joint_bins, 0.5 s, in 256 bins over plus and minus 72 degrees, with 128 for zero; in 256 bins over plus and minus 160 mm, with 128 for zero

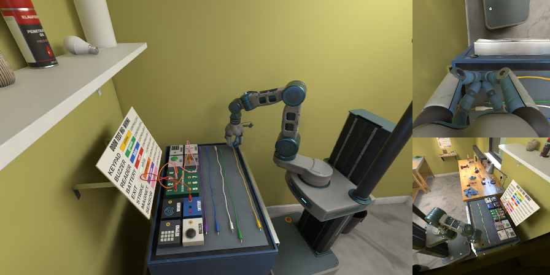R joints 46 -4 -1 122 0 60 -77, 399 -312 994, 0 0 -100, 81 58 0, 7, tips 0 -12 156, 12 0 156, 0 14 156, -14 0 156. Torso joints 594. Base. Camera 771 561 1676, -19 -81 -55, -97 23 -1

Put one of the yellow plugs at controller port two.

127 128 124 128 129 131 129 0 128 130 126 123 128 125 128 123 126 133 128 126 128 128 128 128
